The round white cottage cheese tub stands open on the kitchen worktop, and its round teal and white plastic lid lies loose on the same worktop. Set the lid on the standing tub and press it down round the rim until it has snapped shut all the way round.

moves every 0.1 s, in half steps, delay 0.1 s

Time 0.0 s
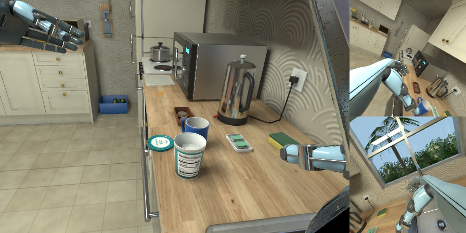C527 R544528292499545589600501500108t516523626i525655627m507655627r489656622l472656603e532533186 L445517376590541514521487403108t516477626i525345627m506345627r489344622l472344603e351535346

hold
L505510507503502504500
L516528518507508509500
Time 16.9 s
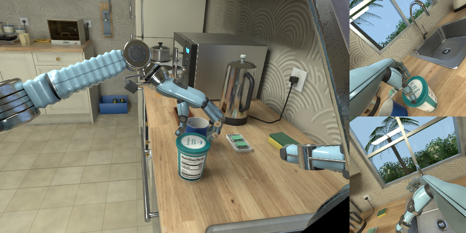C527 R544528292500545589600501500108t516523626i525655627m507655627r489656622l472656603e532533187 L516575380500600500403500523067t516453628i525370628m506369627r489369623l472366606e420549355

L500508498500528500500
L500516498
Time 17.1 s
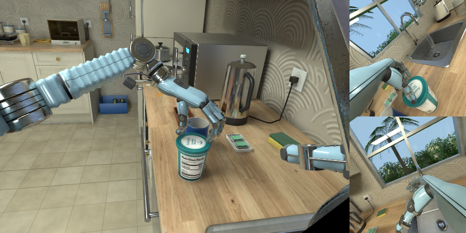C527 R544528292500545589600501500108t516523626i525655627m507655627r489656622l472656603e532533187 L516575380500600500406501534067t516453628i525370628m506369627r489369623l472366606e424548354

L498522500
L498524502
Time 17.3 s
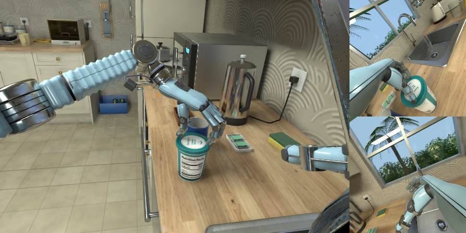C527 R544528292500545589600501500108t516523626i525655627m507655627r489656622l472656603e532533187 L516578380500600499406500535067t516453628i525370628m506369627r489369623l472366606e426549353

L500524502
L500530502502500502500i499500500m500501500
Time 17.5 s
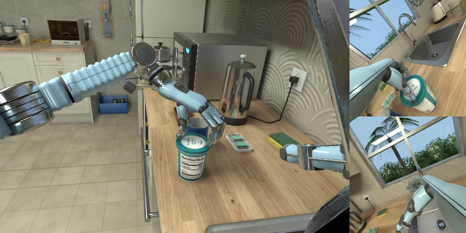C527 R543527292500545589600501500108t516523626i525655627m507655627r489656622l472656603e532533187 L516578380501600499406501535067t516453628i525370627m506369627r489369623l472366606e425550353

hold
L500526502
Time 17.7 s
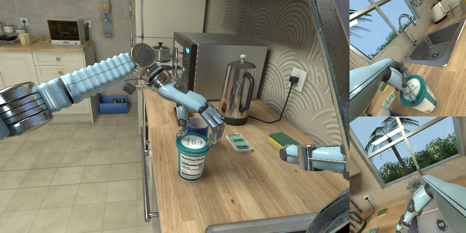C527 R543528292499545589600501500108t516523626i525655627m507655627r489656622l472656603e532533187 L516578379502600500406502535067t516453628i525370627m506370627r489369623l472366606e425550353

L500514504t500499500
L500500504m501500501
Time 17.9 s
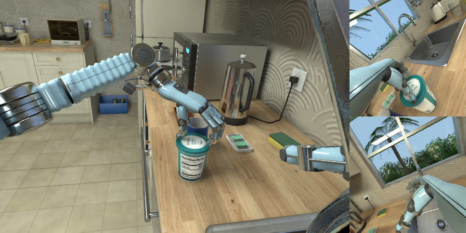C527 R543528292500545589600501500108t516523626i525655627m507655627r489656622l472656603e532533187 L516578379501600500406501535067t516453628i525370627m506370627r489369623l472366606e425550353

L500490502i500500501
L498482502
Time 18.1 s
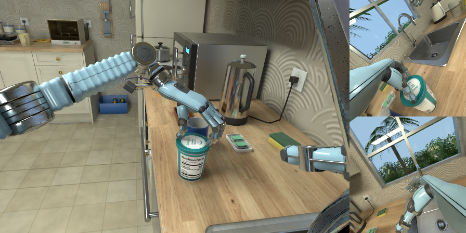C527 R544528292500545589600501500108t516523626i525655627m507655627r489656622l472656603e532533187 L516578380500600500406500535066t516452628i525370627m507369627r489369623l472366606e426549353

L498482500
hold
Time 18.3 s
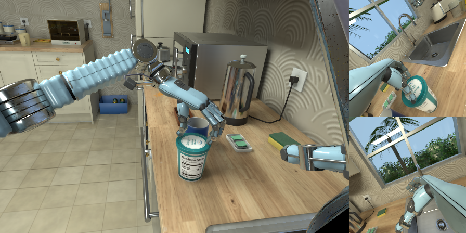C527 R544528292500545589600501500108t516523626i525655627m507655627r489656622l472656603e532533187 L516576380500600500406500535066t516452628i525370628m507370628r489369623l472366606e426548353

L500498500
hold
hold
